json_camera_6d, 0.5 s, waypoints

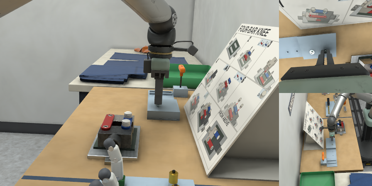R 53 18 870, -3 97 25, -5 25 -97, 8. Camera 282, 4 -97 -25
{"arm": {"position": [0.053, 0.018, 0.870], "rotation": [0.998, 0.044, -0.040, -0.050, 0.246, -0.968], "gripper": 0.008}}

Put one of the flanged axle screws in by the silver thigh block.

{"arm": {"position": [0.022, -0.008, 0.820], "rotation": [0.983, -0.017, 0.185, 0.183, 0.252, -0.950], "gripper": 0.000}}
